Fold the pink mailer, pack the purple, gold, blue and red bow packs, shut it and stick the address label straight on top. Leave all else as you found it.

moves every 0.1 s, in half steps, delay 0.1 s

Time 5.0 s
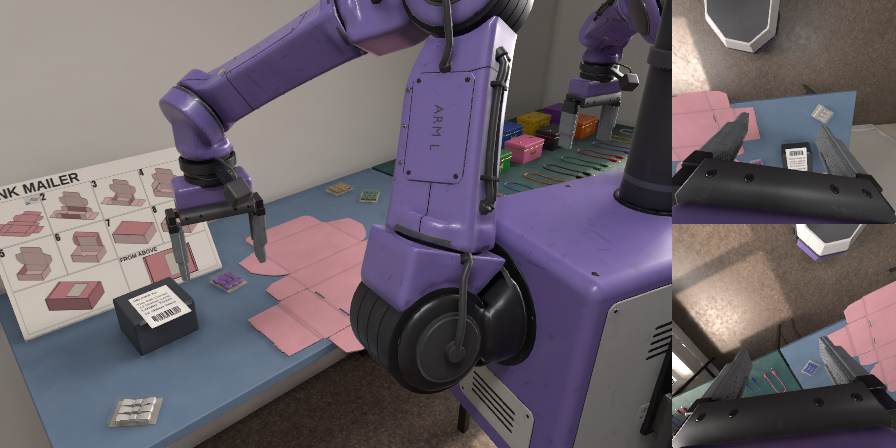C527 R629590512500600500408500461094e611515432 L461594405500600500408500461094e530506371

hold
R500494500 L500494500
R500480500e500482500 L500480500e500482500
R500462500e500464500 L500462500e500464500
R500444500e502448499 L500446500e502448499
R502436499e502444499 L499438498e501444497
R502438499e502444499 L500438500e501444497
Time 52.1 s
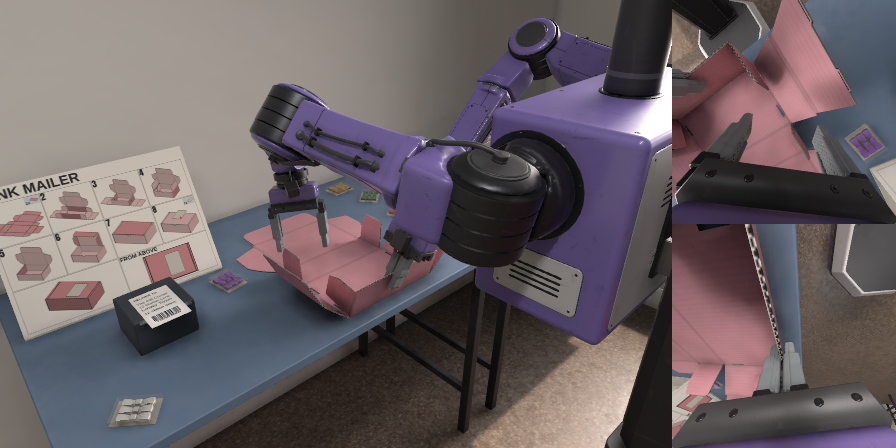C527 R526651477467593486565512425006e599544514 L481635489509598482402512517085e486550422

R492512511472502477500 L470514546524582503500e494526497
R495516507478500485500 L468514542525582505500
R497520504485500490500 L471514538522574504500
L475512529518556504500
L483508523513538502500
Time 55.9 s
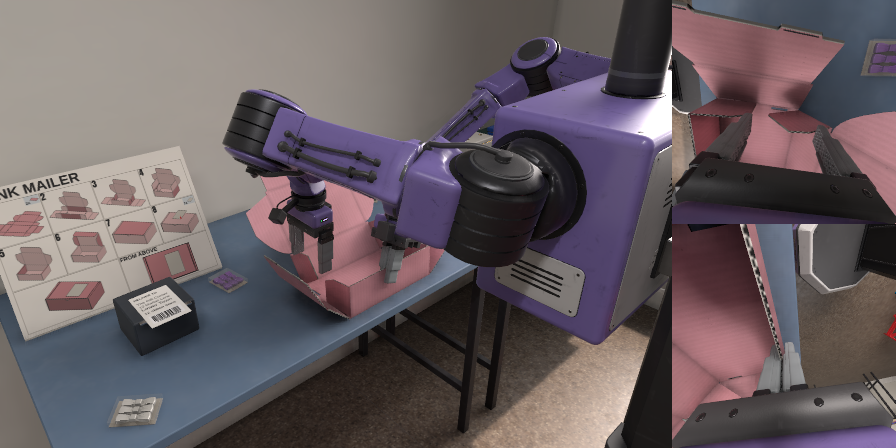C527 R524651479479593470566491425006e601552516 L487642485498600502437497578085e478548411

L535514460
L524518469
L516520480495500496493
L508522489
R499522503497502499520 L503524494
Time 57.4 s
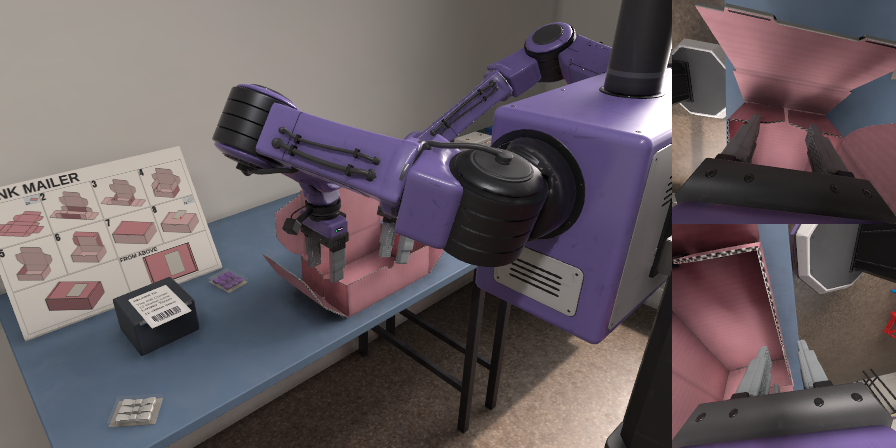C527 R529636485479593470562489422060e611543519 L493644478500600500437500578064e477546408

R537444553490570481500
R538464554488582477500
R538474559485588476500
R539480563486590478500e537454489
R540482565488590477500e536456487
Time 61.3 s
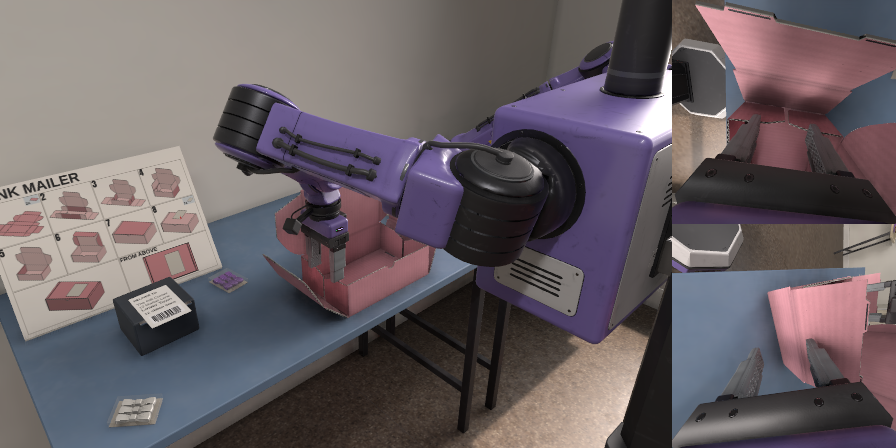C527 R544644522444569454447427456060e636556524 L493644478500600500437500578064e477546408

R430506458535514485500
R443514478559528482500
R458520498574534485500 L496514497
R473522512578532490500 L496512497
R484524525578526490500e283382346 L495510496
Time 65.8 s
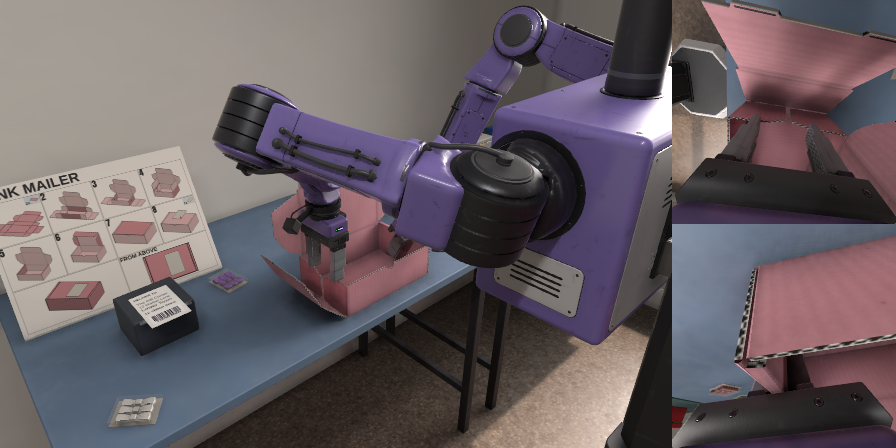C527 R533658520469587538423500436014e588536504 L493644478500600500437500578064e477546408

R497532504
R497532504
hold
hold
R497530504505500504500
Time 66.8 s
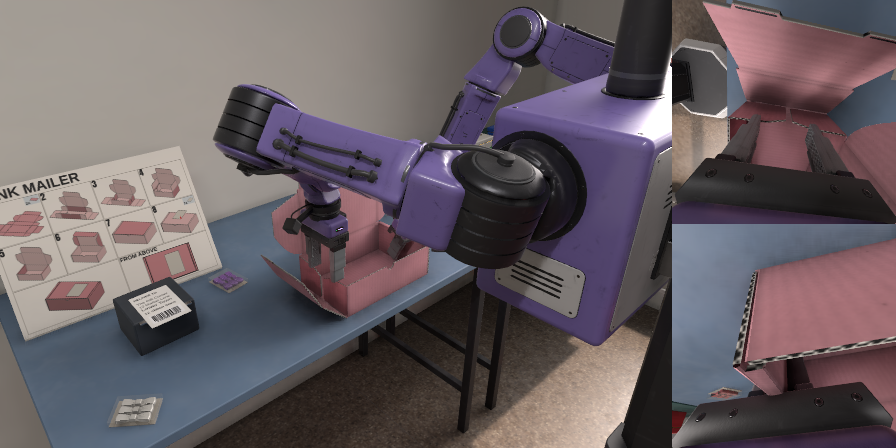C527 R533659520470588537423500437013e588536504 L493643478500600500437500578063e477545408

R496512505 L491420496500472496500
R496510505 L490428494499448489500e495458469
L489448497497426486500e495472473
L487466498498412483500
L485476497497406481500
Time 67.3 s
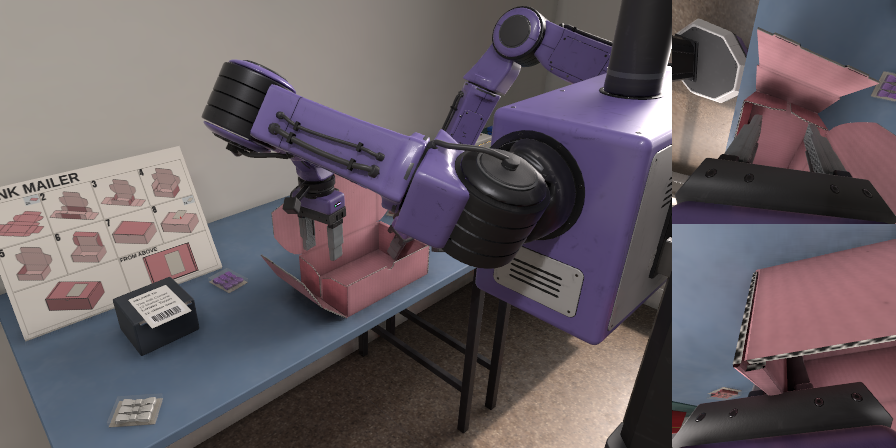C527 R533659520470588537423500437013e588536504 L492629476505600501416504554060e476537402

L479480495497404481500
L476482497497404481500e494484472
L470486496498404483500
L469488496499404482500
L464490492499404480500
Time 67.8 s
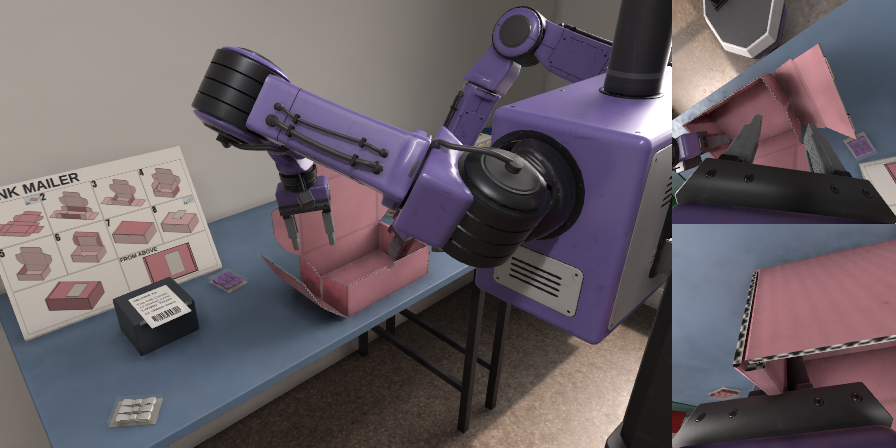C527 R533659520470588537423500437013e588536504 L487625475516598507402517487060e475533396

L459492491499406480500e493488461
L444496471507428471500e474514423
L424502439521458459500e457556373
L411522414534484450500e453594346
L408546404541496446500e465618360
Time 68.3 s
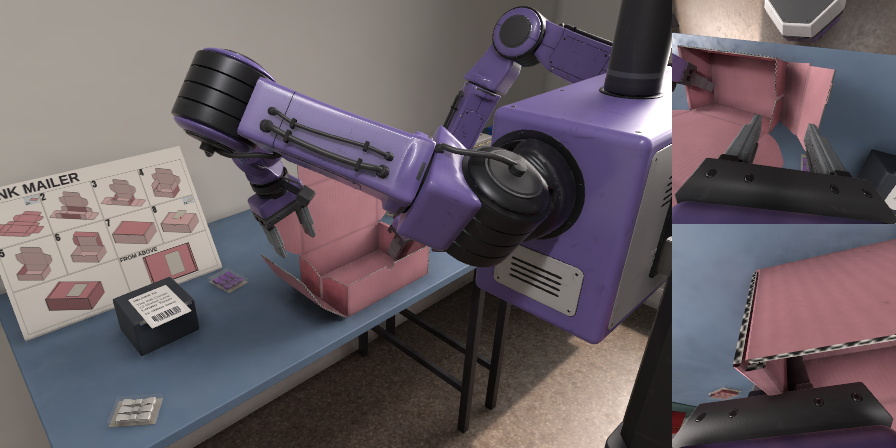C527 R533659520470588536423500437013e588536504 L476624469529593524428538442060e469539377

L427576423538500452500
L456598456530500463500
L482598483520500478500
L496578497511500487500
L499550503506500494500
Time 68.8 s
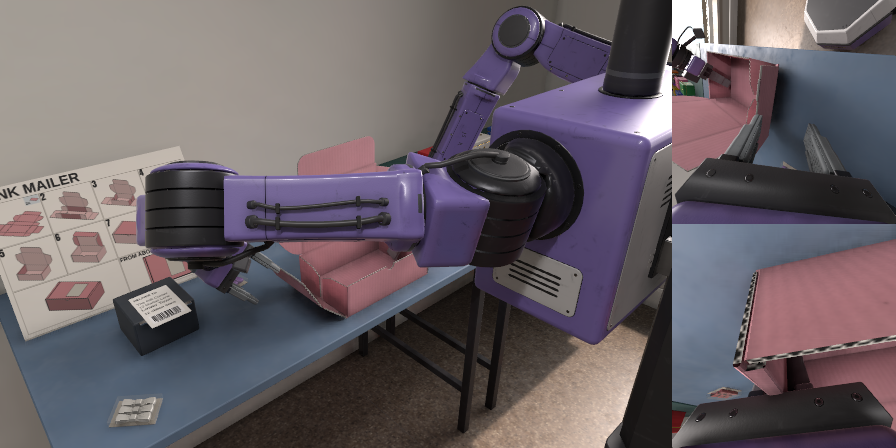C527 R533659520470588537423500436013e588536504 L465640457553573543444569454060e466558368

hold
L499510503502498499500
hold
hold
hold
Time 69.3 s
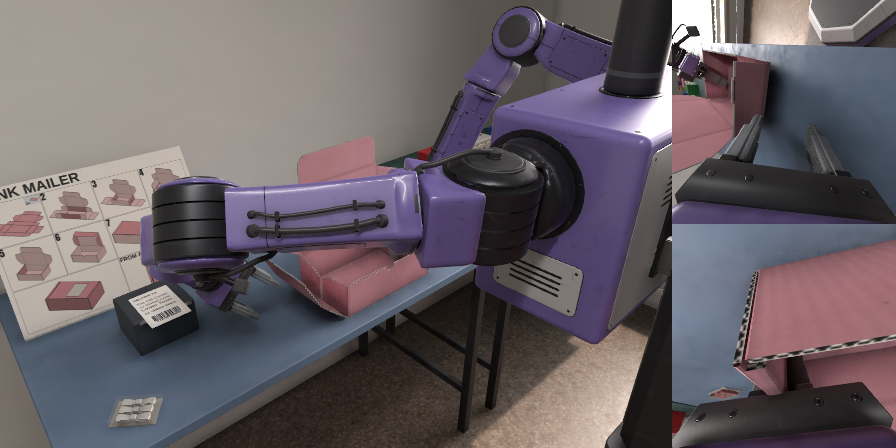C527 R533659520470588536423500436013e588536504 L465644457554571545445571455060e466560369

hold
hold
L501500502
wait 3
L523504522
L548504542500498500500
L572504561501498497500
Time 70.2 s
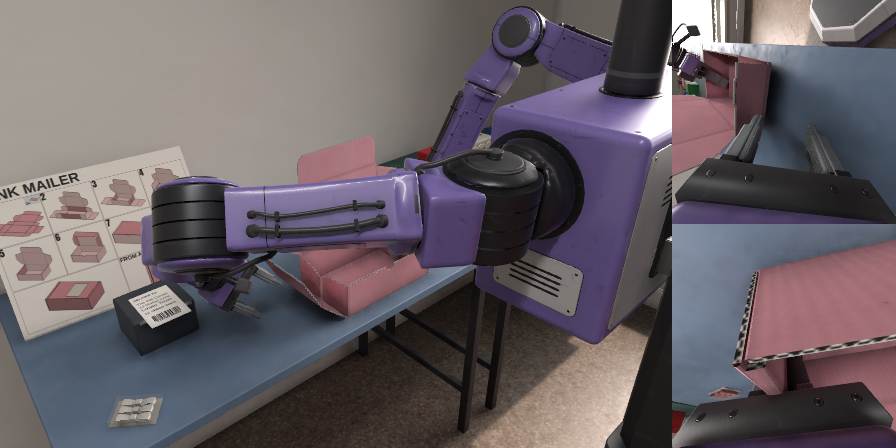C527 R533659520470588537423500436013e588536504 L468644459554571545445571455060e466559370

L584500571
L589496577503500496500e502500546
L593492579503500496500e503500548
L589492577500500500500
L580496568494500506500
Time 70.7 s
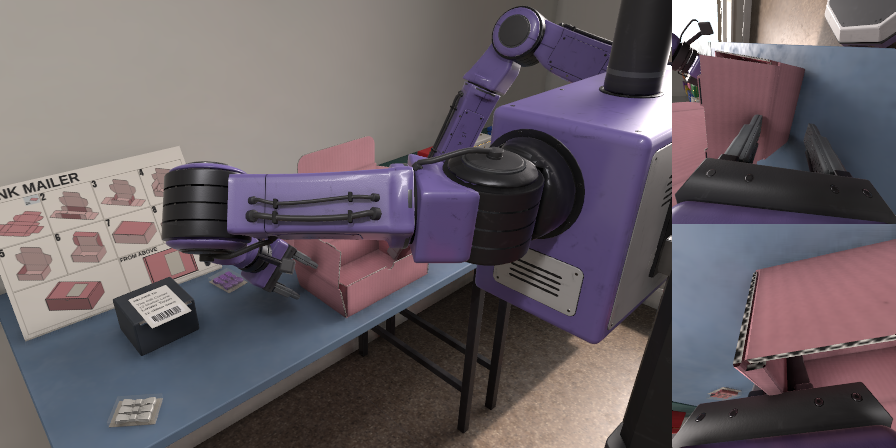C527 R533659520470588536423500436013e588536504 L486643474555569546447572456059e467559380

L553496548495500507500e511464558
Le512454552
Le513452545
Le515452540
Le517454541
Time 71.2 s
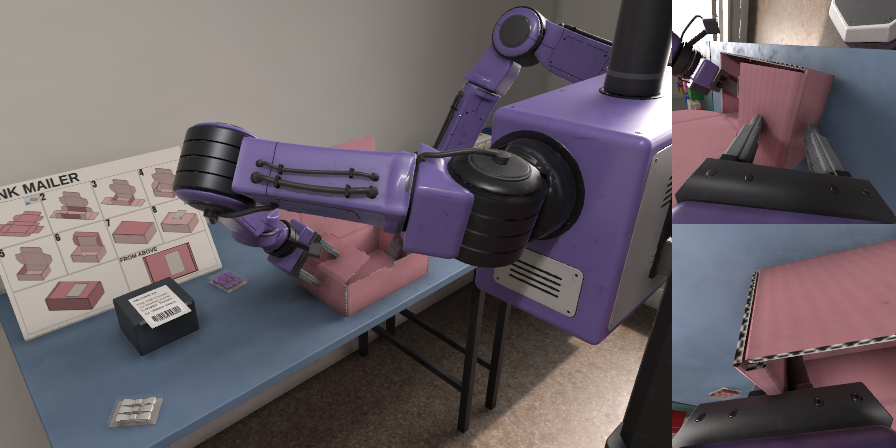C527 R533659520470588537423500437013e588536504 L493642480553572545445570454060e469550391

Le521454543
L498506505499496507504e525450546
L498512517497484533500
L497518529497470563500
R496506505 L491524534501464586500
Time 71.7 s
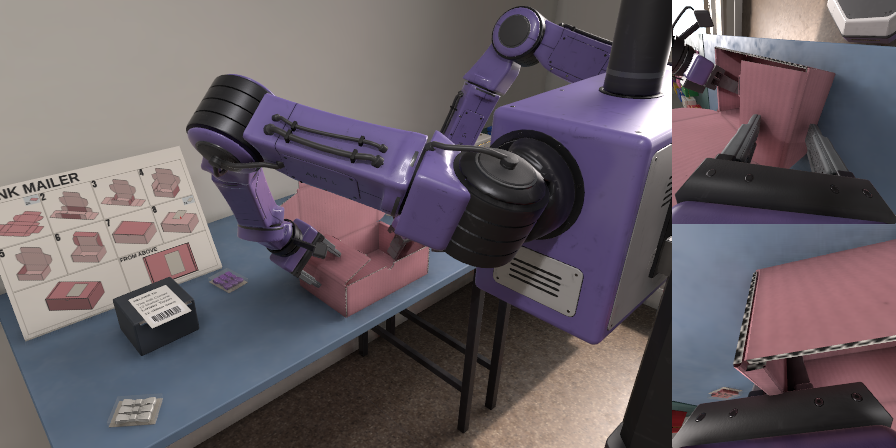C527 R533659520470588537423500437013e588536504 L494644482539579548439561449064e475538401

R496504505 L484530529504464596500
R496502505 L478536523502472597500
L477536517500480589500e662476644
L483524511499490562500e608500594
L491512505e530514531
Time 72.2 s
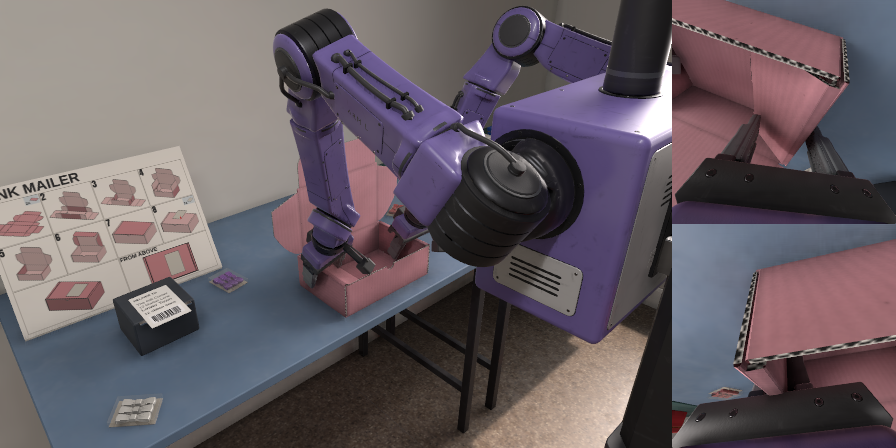C527 R533659520470588537422500437013e588536504 L490651487478583551425518437064e500528426

L496506500499498512500e468520488
Le441526466
Le433532459
L497508499493500508496e454530475
L494520497481500524500
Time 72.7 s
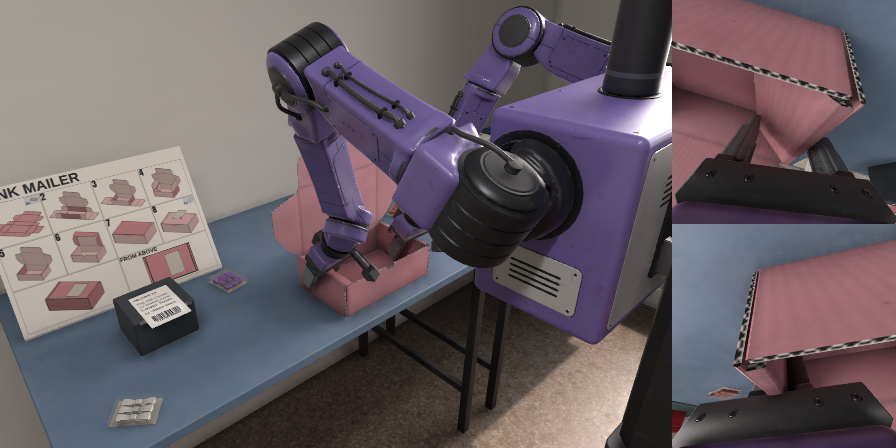C527 R533659520470588537423500437013e588536504 L490651487472582550424513436060e491533421

L489530492467500536494
L487530489461500537500
L488522486466498530490
L487514484476498515500
L487508484487498505490
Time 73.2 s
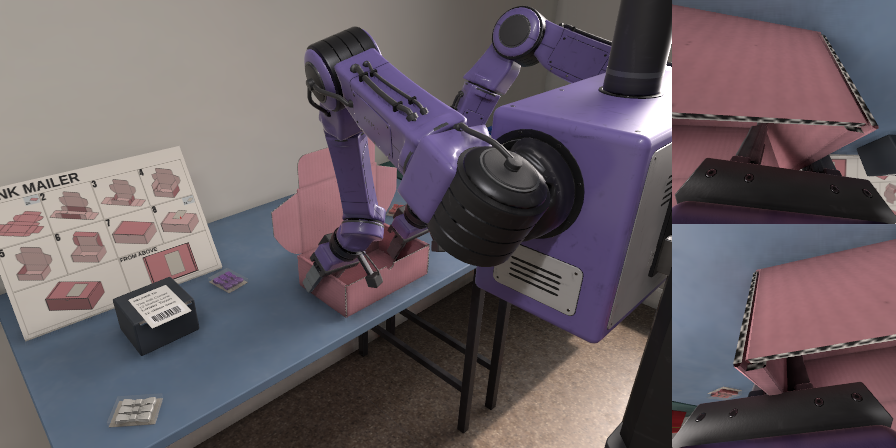C527 R533659520469588537423500437013e588536504 L488656484455583531425483436044e506534433

L489504488493498499485
L491504491493498499490
L495506496495498498490
L499506498498498496490
L501506502504500491490
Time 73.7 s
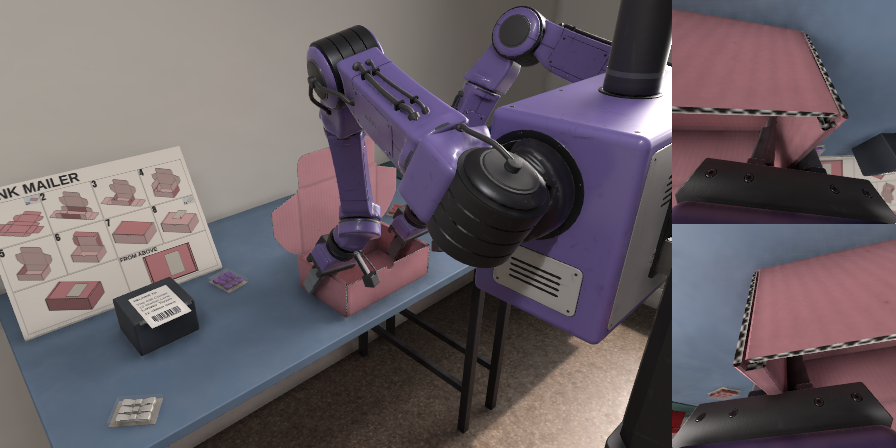C527 R533659520470588536423500436013e588536504 L486656483457585530425484436020e505533432

L504506503510500485490
L506506503514498483491
L506506503514498483492
L504504503508498489493
L503504501503498496493
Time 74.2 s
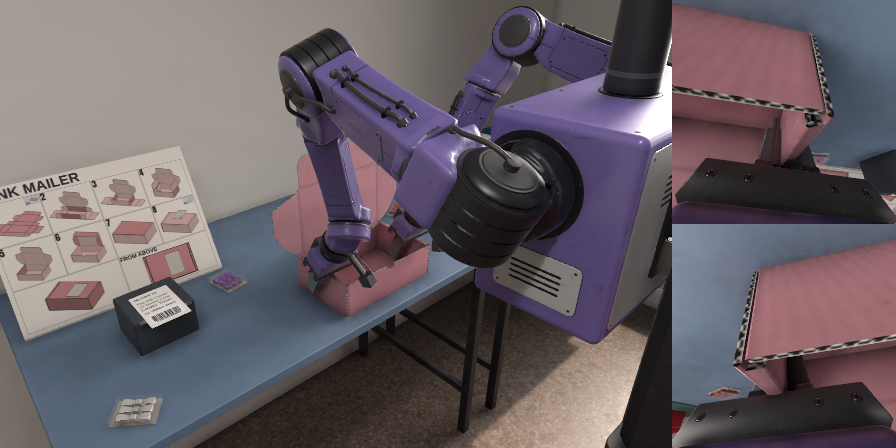C527 R533659520470588537423500436013e588536504 L487656484468586539423500436013e495534425

L500504500500498500494
L500504500500498500494
hold
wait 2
L500506500499500498508
L500510500
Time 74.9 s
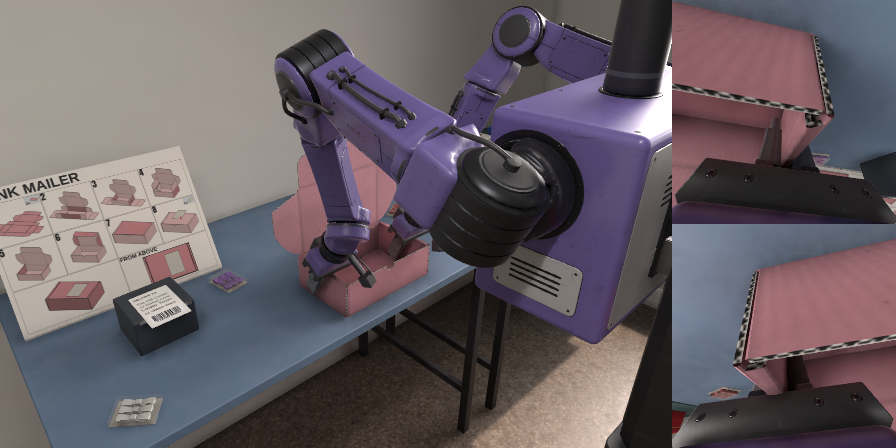C527 R533659520470588537423500436013e588536504 L487656484468586539423500436013e495534425

L500514500
L500518500
L500524500500500500508
L500528500
L500528500500498500508
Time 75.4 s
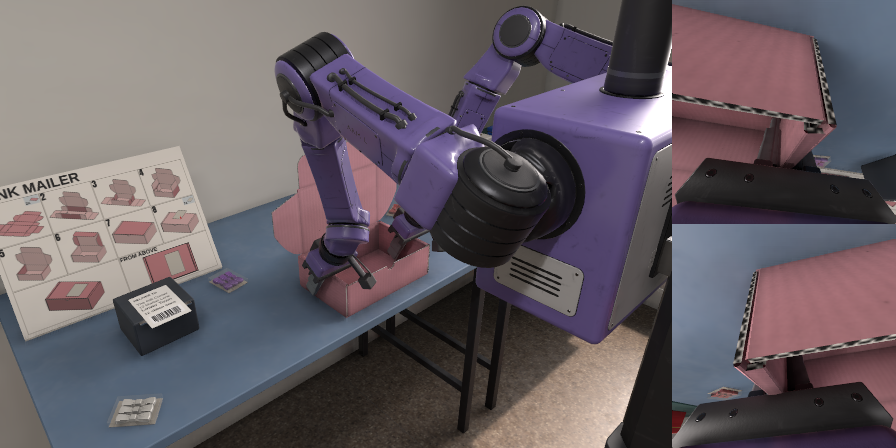C527 R533659520470588537423500437013e588536504 L487658484468587538423500436014e495535426

L500528500
L498530501
L498532501
hold
hold
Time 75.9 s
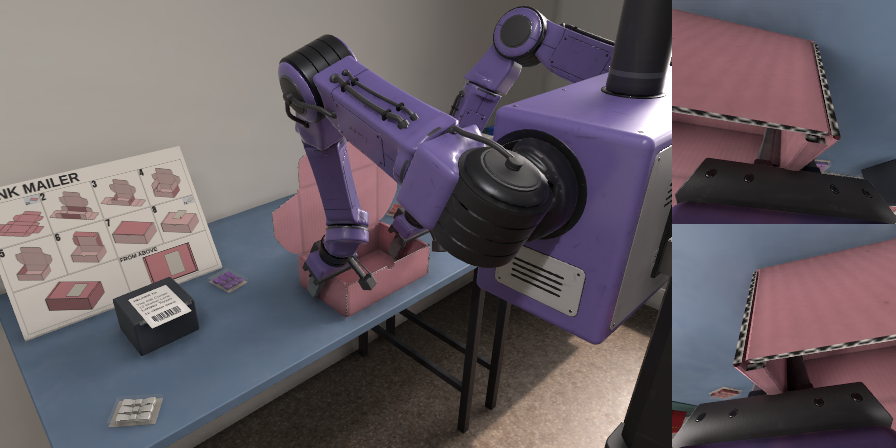C527 R533659520470588537423500437013e588536504 L488659483469588537423500436014e496536427

hold
R505496502504500503500 L507508501504500503490
R517490498501500502500 L520492499501502502500
R527490495500500500500 L528488496
R527490492 L529488496
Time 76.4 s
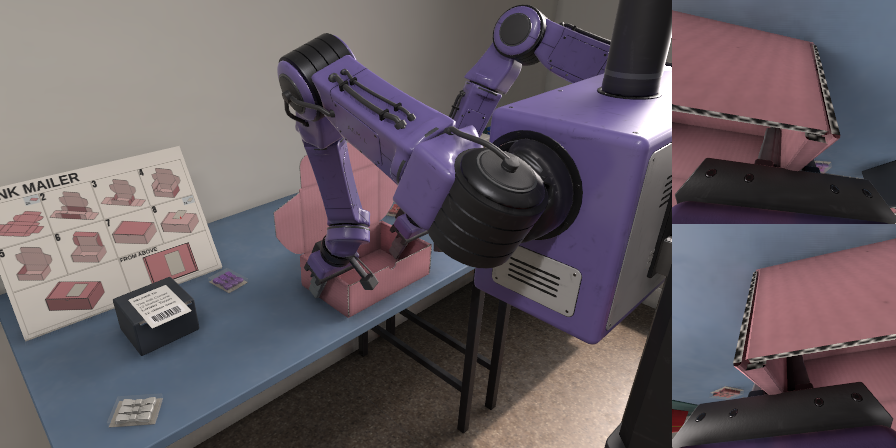C527 R535658520469588537423500437013e589534505 L490658483469588536423500436013e497535427

R522494490 L522492495
L512496498
hold
hold
hold
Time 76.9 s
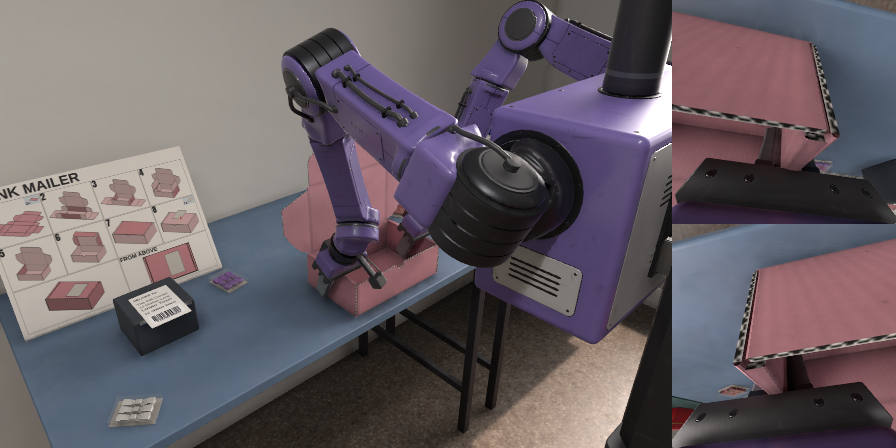C527 R538657519470588537422500437013e591533505 L492658482470588536423500436013e497534427

hold
B503500500
B513500500
R498502501 B527500501
B540500501
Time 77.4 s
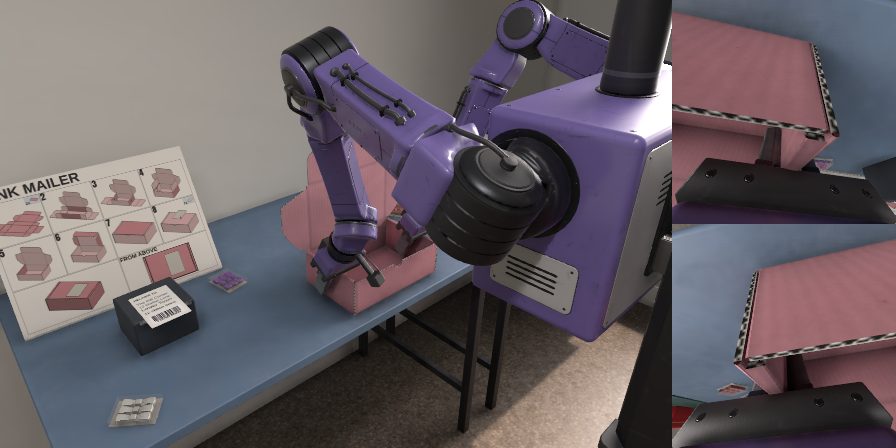C527 R535656523469587538423500437013e587533509 L490657486469588537423500436013e494534431

B551500501
B559500501
B562500501
B562500501
B558500501
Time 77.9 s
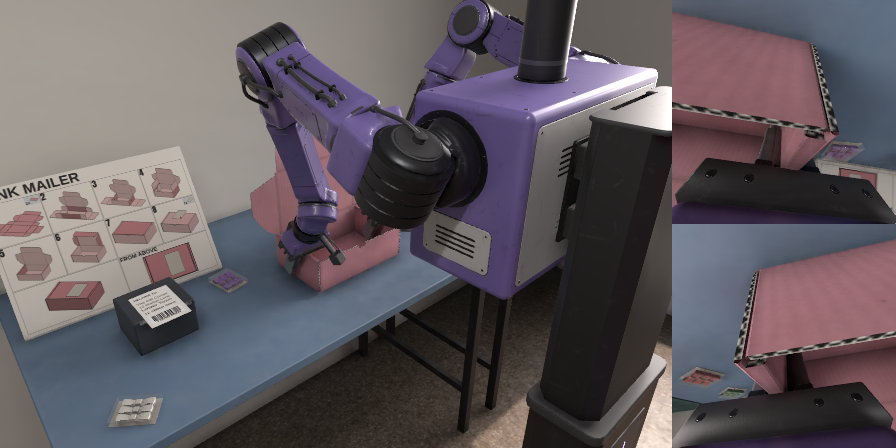C527 R515657546469588537423500436013e568533532 L469658509469588536423500436013e475534454

B551500500
B541500500
B528500500
B513500500
hold
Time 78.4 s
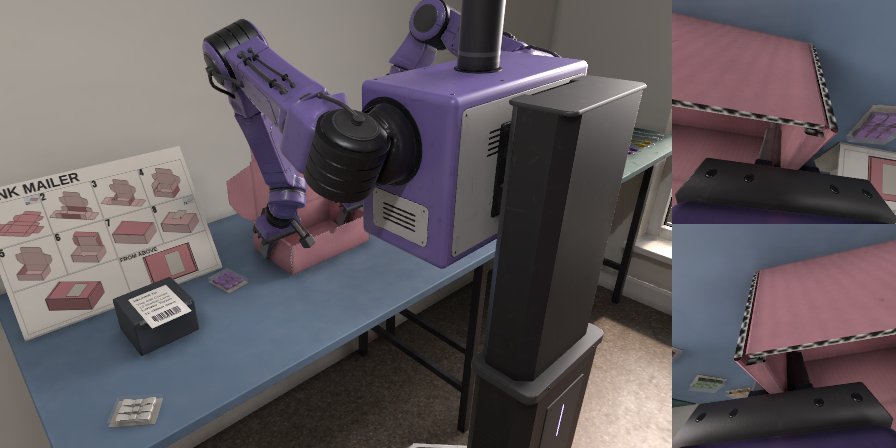C527 R502658561470588537423500436013e556533547 L457658524470588536423500436013e463534468

hold
hold
hold
hold
hold
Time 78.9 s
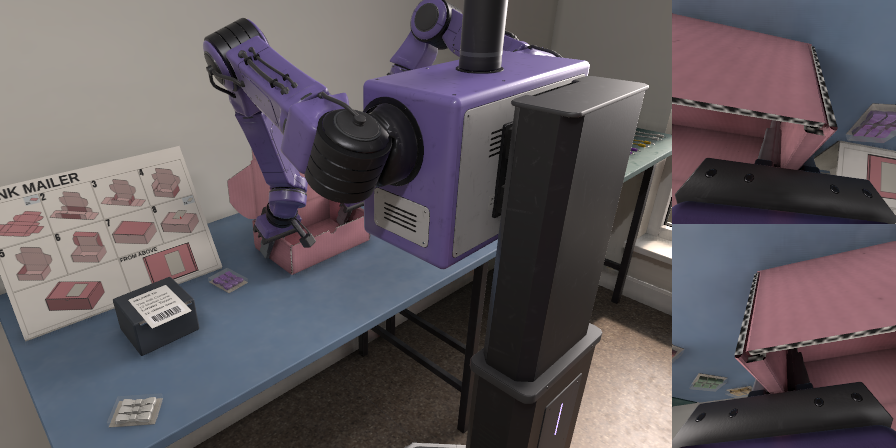C527 R503657560469588537423500436013e556533546 L457658523469588536423500436013e463534468

hold
R502504499500500500500 L502504499500500500500
R500510500 L500510500
R500512500 L500512500
hold
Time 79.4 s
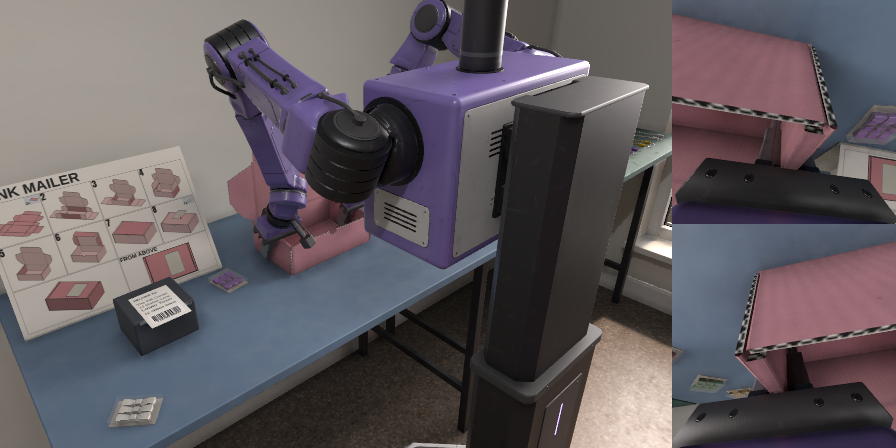C527 R503658560470588536423500436013e555534546 L458658523470588536423500436013e463534468

hold
hold
R500496500503500501519 L500496500501500502519
R500484500 L500482500
R498458501 L498456501
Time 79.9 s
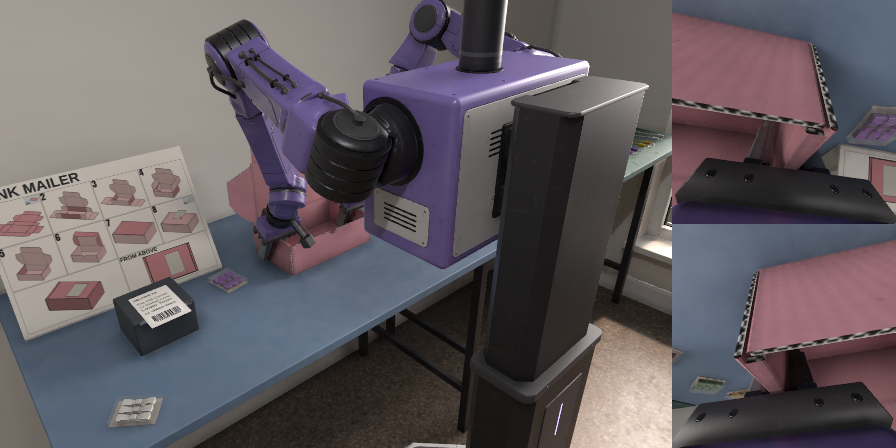C527 R503658560470588536423500436032e555533546 L458658523470589536423500436032e463534468

R500428500 L497428499
R506388499 L493392492
R520362499497500499500 L485370481500498500540
R551370498489500492500e572380452 L462394455495492496540
R584394496479500482500e596400471 L438438427491486491524
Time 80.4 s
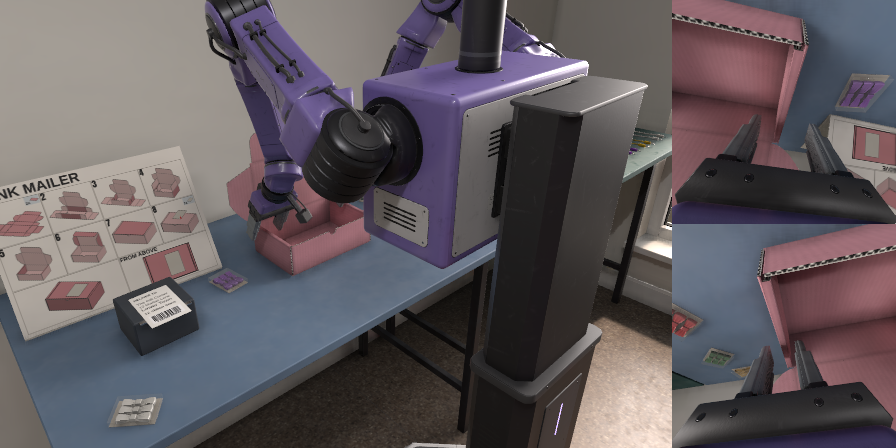C527 R506636560471589536423500436032e563514538 L455637520469588536424500435072e468516460

R607422492472500477500e623434504 L417486404486480487500
R618440491468500474500 L403518391484476483500e454492445
R610458489469498476500 L413548402486478487500
R586472488475498479500 L441576432491486491500
R555484488483498486500 L469582464
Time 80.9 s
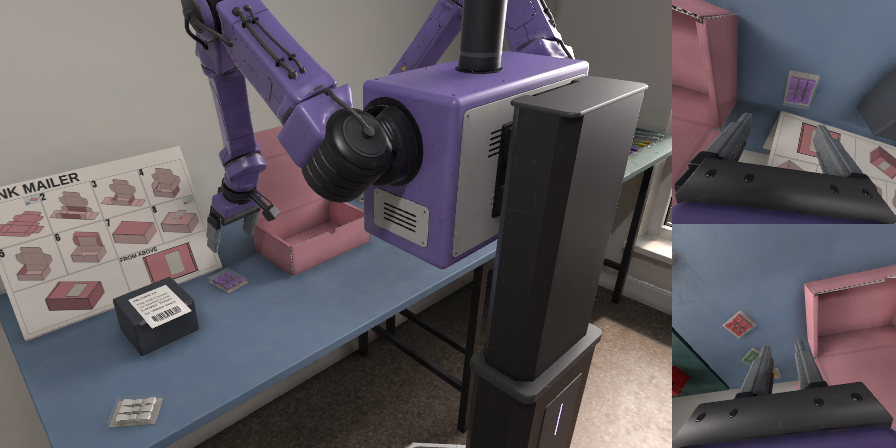C527 R528623559485597518423500436032e590505542 L438641501474594523434500425086e459515451

L487570484
R511500499495500496500 L495544496
L499522498
hold
hold
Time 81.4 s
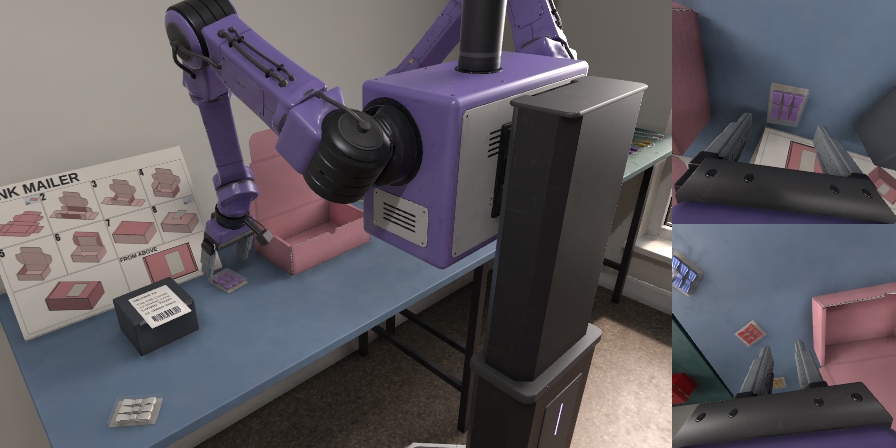C527 R532622558489598514424500435032e594506543 L437651499474594522434500425086e454522452

hold
hold
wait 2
R502498499
L501498497
R502498499
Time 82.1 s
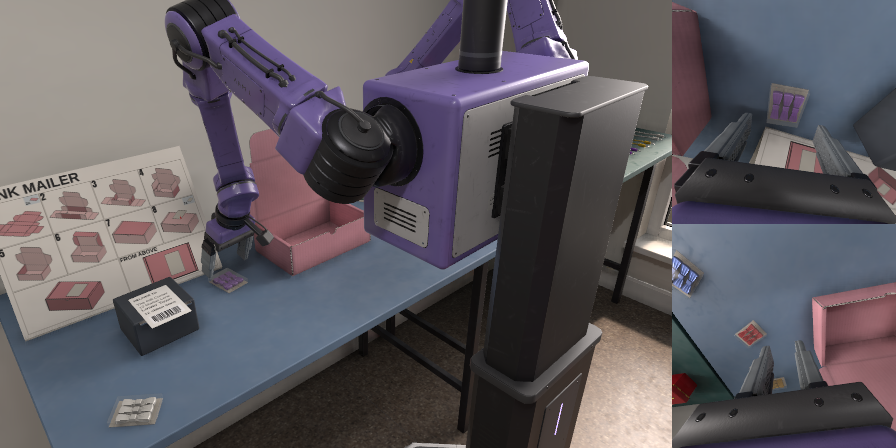C527 R532622558489598514424500436032e594505543 L437651499474594522434500425086e454522452

hold
hold
L503526501
L504550503
L503560501
